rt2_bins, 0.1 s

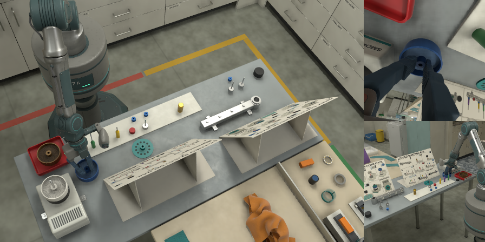R 643 -20 31, 37 11 -92, -30 96 0, 19. Base. Camera 1268 51 1444, -46 22 -86, 28 96 9

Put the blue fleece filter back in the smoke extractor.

0 128 128 140 128 128 128 255 128 128 128
